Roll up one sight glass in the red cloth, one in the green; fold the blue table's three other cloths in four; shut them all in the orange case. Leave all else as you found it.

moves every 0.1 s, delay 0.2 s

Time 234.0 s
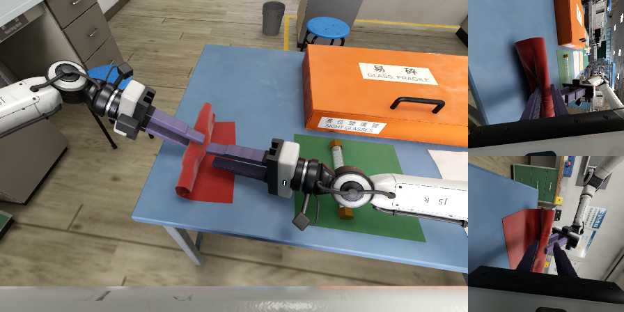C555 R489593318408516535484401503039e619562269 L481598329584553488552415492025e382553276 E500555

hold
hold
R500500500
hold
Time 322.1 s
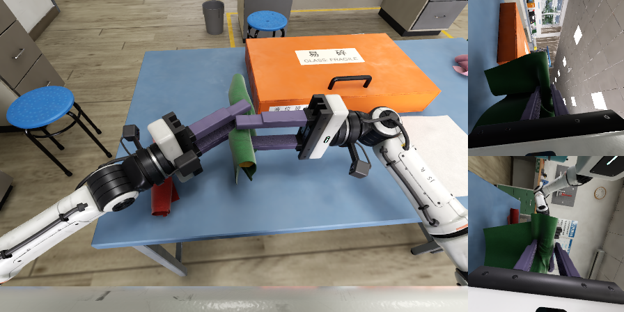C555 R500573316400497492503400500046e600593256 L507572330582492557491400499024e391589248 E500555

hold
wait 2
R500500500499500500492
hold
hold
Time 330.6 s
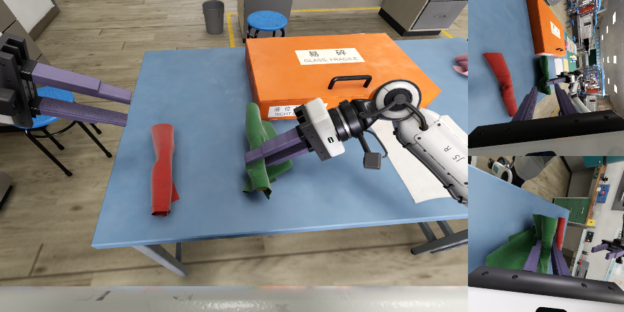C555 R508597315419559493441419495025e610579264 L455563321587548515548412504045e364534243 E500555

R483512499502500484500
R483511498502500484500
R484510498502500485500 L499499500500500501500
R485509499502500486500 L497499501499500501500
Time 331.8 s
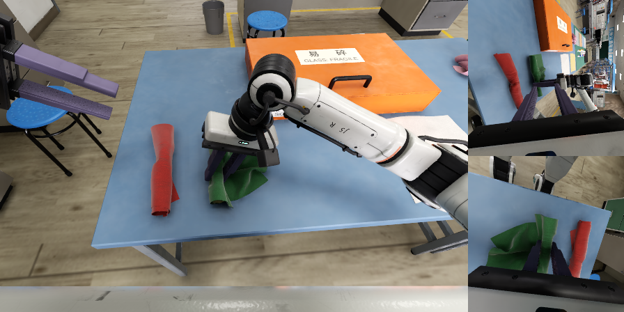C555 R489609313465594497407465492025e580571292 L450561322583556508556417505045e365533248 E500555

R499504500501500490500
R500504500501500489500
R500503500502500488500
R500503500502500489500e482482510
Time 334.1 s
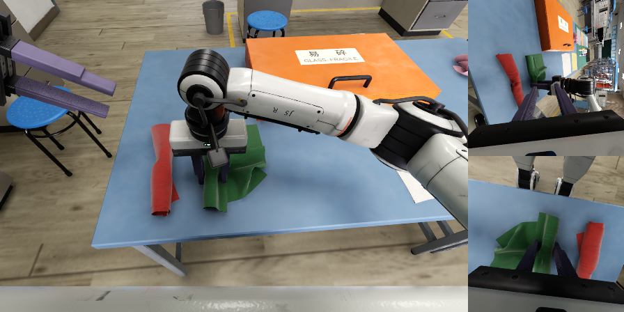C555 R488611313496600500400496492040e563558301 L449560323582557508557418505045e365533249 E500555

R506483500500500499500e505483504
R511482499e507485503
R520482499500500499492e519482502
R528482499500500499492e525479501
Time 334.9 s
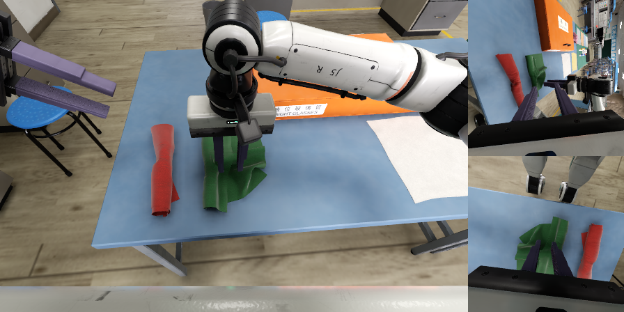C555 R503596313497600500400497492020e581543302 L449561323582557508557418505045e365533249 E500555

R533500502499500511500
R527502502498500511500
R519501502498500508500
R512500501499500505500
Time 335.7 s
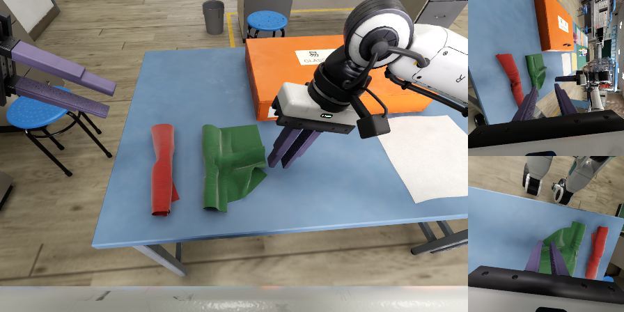C555 R523594314474597498404474492020e608547288 L449561323582557508557418504045e365533249 E500555

R500500500
R499500500500500500495
R499501500500498499500
R498503500501497498492
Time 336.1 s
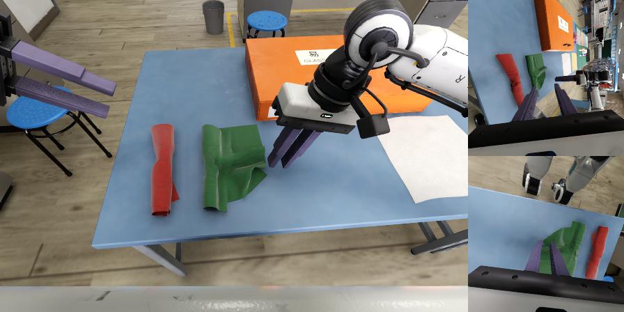C555 R523595314474597498404474492020e608547288 L449561323582557508557418504045e365533249 E500555

R496506500501494496500
R495508500502491495500
R494510501502488493495
R492511501503487492500
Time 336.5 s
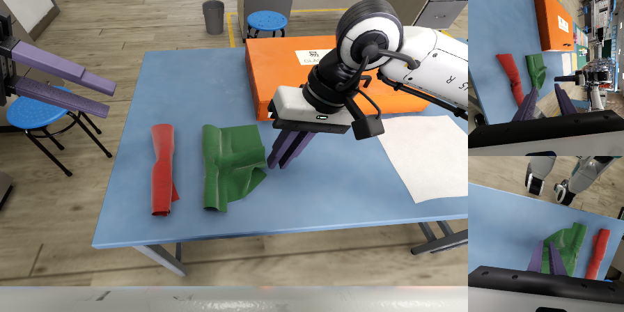C555 R522596314477597497404477487012e605547289 L449561323582557508557418504045e365533249 E500555

R492512501503486492497
R492513501503486492500
R493512501502487493500
R493512501502489494500
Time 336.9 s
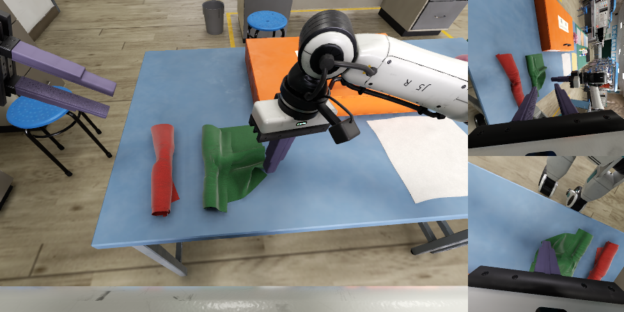C555 R518601314490600498407490465000e595547296 L449561323582557508557418504045e365533249 E500555

R495511501502492496500
R497511501502495497500
R499511501
R499510500
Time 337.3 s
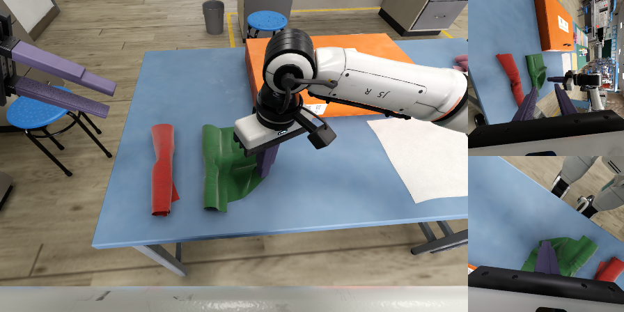C555 R516607315499600500413499451000e589548298 L449561323582557508557418504045e365533249 E500555

R499509500
R499508500
R500506500
R500503500
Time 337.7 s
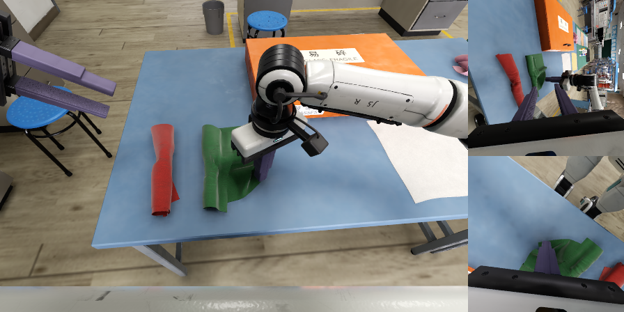C555 R516610315500600500413500450000e589549298 L449561323582557508557418504045e365533249 E500555

hold
hold
R500501500
R500502500
R500502500
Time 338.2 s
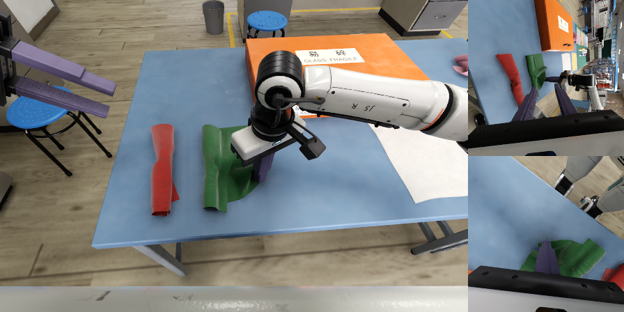C555 R515612315500600500413500450000e589550298 L449561323582557508557418504045e365533249 E500555

R500502500
R500503499500501500500
R501503497500503500500
R502503495499506500500
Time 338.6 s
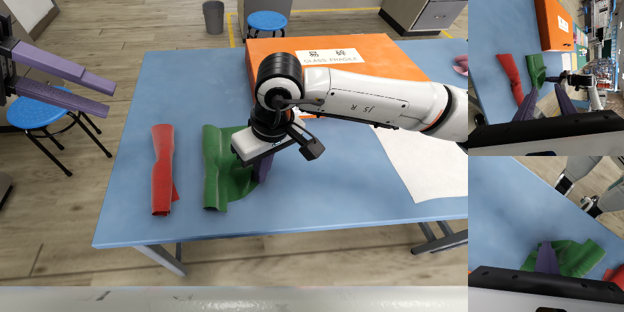C555 R515613315500600501413500451000e589550298 L449561323582557508557418504045e365533249 E500555

R503502492499509500500
R504502490500511500500
R504502489500511499500
R504502489499511499500
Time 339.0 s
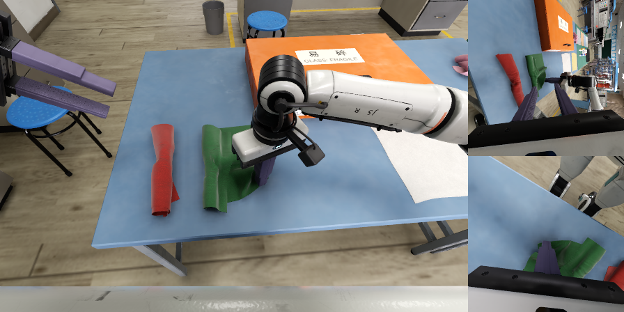C555 R516613313499600501408500460000e590551297 L449561323582557508557418504045e365533249 E500555

R504502490499512500500
R504502490499512500500
R504502490500511500500
R504502489500511500500
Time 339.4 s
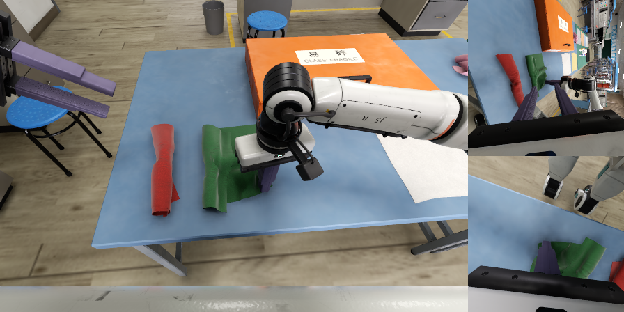C555 R518613308500600500402500478000e592552296 L449561323582557508557418504045e365533249 E500555

R504502489499512500500
R504502490499512500500
R504502490499511499500
R504502489499511499500
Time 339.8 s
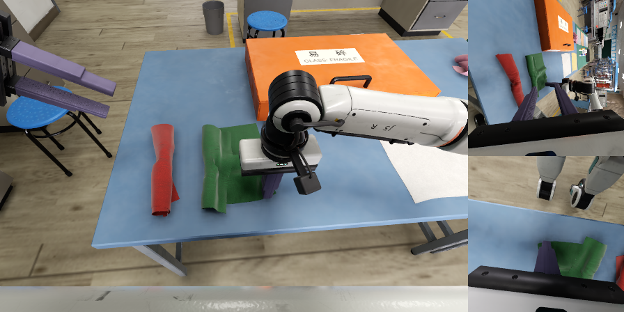C555 R519613305500600501400500493000e593553295 L449561323582557508557418504045e365533249 E500555

R504502489500511500500
R504502491500510500500
R503502493499508500500
R502502495499505500500
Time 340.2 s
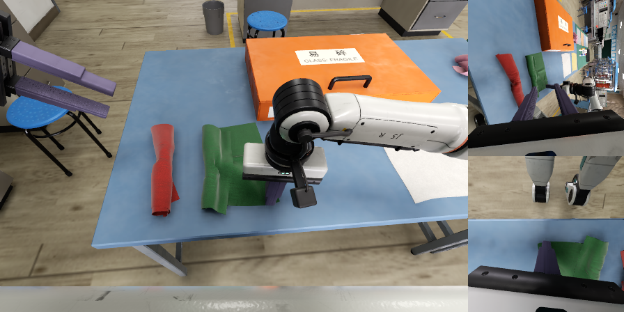C555 R521613300500600501401500511000e595554294 L449561323582557508557418504045e365533249 E500555

hold
hold
hold
R501501499 L503504502499500502493
R500499499 L507508504499500504500
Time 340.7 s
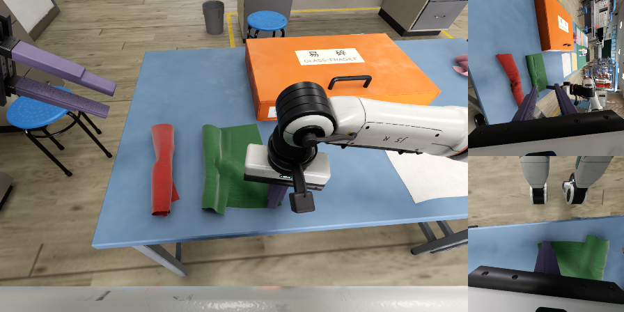C555 R521613299500600501401500515000e596555294 L449561323582557508557418504045e365533249 E500555

R500496500500501500500 L514514507499501507492
R499493500 L519520509499501510500
R498492500499500499500 L524526513499500514492
R496492501499499499500 L526529514499499516500
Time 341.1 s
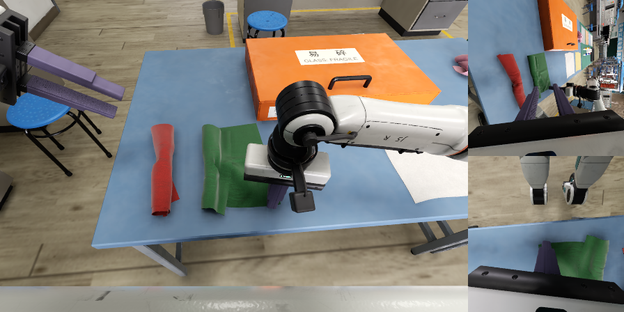C555 R521612299500600500401500516000e595554294 L452564324578562506562421505037e366533253 E500555

R493493502500498500500 L526528514499499517492
R489494501500498500500 L524525514499500517500
R486496502500497500500e487493508 L521522513499500517492
R484497503500496500500e488487509 L519521512499500517500e530489534
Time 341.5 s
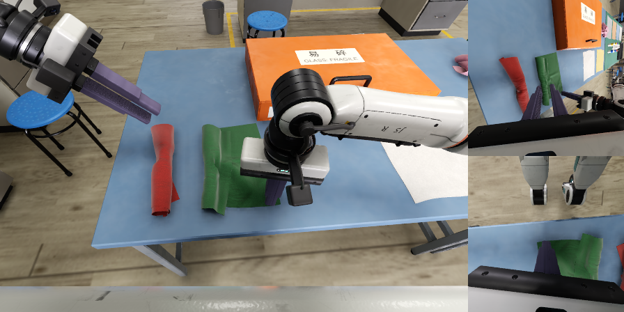C555 R519608299501600500401501514000e591552296 L464577330560580504580440507021e377533273 E500555

R484498503500496500500e486490508 L519520511499500516495e534488533
R483499502500496500500e485496507 L519520511499499516500
R483500502500496501500e483497506 L518521510499499517500
R482501503500496501500e484499505 L518521510499500517497
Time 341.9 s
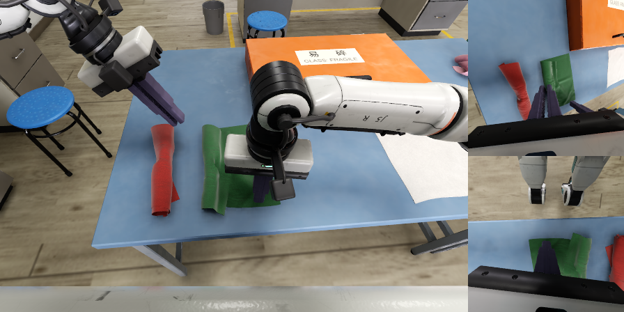C555 R512607300501600500400501509000e585549300 L473586336538592502592462507007e391528288 E500555

R483503503500496500500 L518522508499500516500
R483505502500496500500 L517522506499500515500
R486505501500497500500 L514520505499500513500
R489505501500497501500 L511517504500500510500
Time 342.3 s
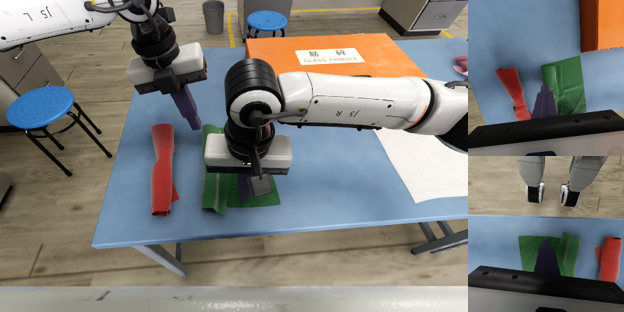C555 R504608301501600499400501503000e577549302 L481596339514599500599486508000e410526300 E500555

R493505501 L507514502500500507500
R496505500 L504511501
R498505500 L502508500
R499504500 L501507500
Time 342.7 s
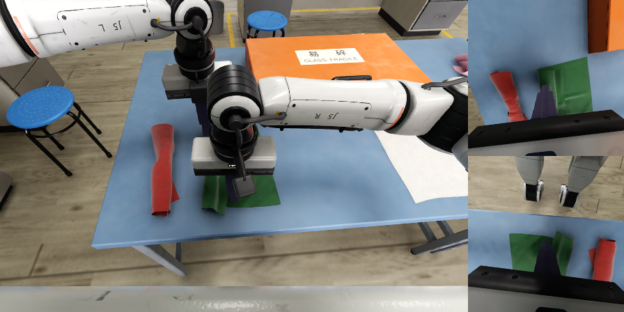C555 R500610302500600499400500499000e575549302 L484602341500600499600500508000e420527303 E500555

R499503500 L500505500
R500502500
hold
L500500500
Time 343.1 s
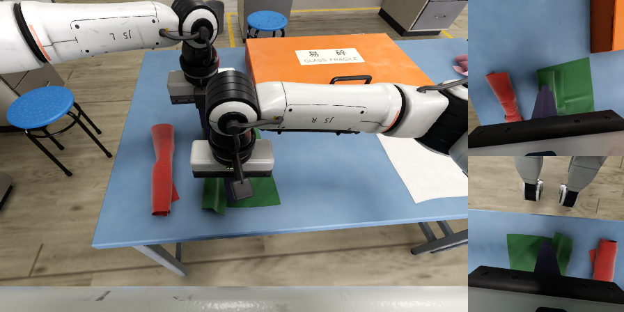C555 R499612302500600499400500499000e574550302 L485605341500600499600500508000e421528303 E500555

hold
L500500500500500501500
hold
hold
hold
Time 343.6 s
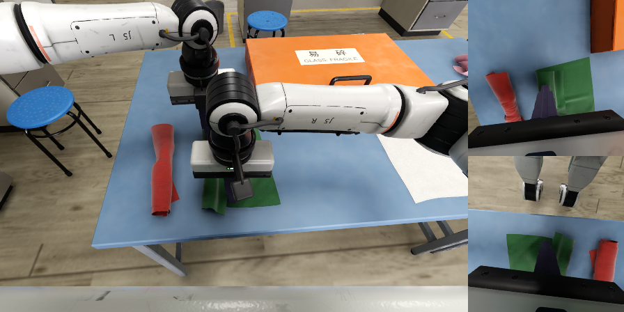C555 R500612302500600499400500499000e574550302 L485606341500600499600500508000e421528303 E500555

L500502500
L500503500
L500504500
L500504500
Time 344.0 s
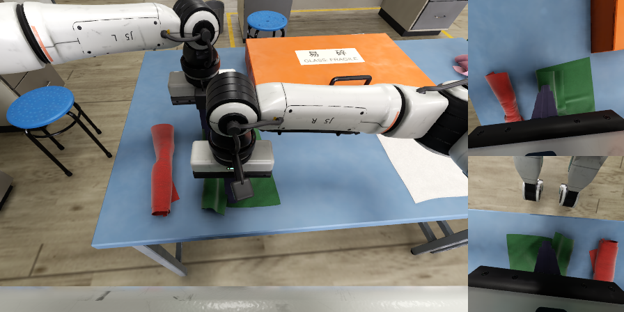C555 R500612302500600499400500499000e574550302 L485606341499600499600501508000e421529303 E500555

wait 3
R500501500
hold
R500502500
hold
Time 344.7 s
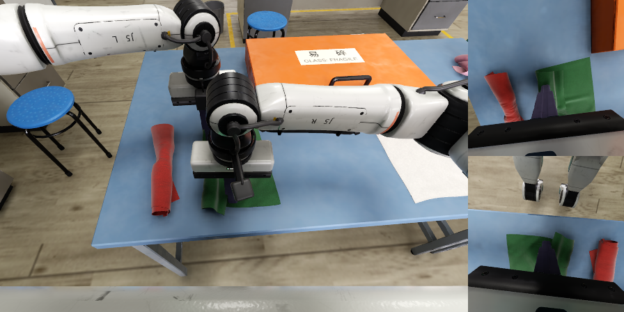C555 R500612302500600499400500499000e574550302 L485606341499600500600501508000e421529304 E500555

R500502500500499500500 L500503500
R500502499500498500500
R500502498500497500500
R500502496500495500500
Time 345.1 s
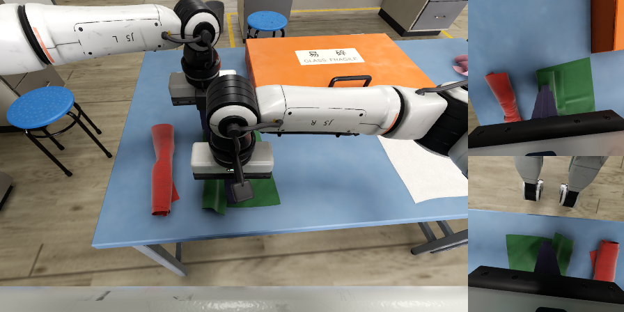C555 R500613302500600500400500498000e574551302 L485606341499600500600501508000e421529304 E500555

R501502495500494499500
R501502495500494499500
R501502494499494500500
R501502494499494500500
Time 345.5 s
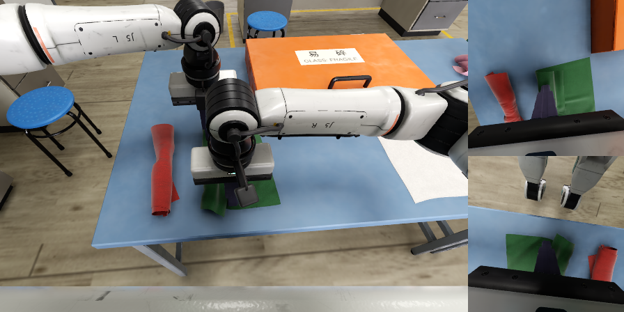C555 R500613300501600500400501490000e574551302 L485606341499600500600501508000e422529304 E500555

R501502495499495500500
R501502496500496499500
R501502497500497499500
hold
